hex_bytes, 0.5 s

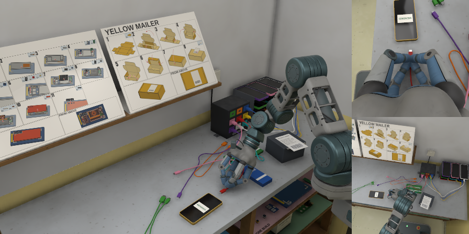R 180 824 1016, -51 76 -41, -2 46 89, 2, tips 0 -11 154, 10 0 153, 0 10 153, -10 0 154. Base. Camera 854, -1 47 88, 100 1 0

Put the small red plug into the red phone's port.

80B7F8890800800800E7780073F8799108008AB80091C8B86E68008B9800800800
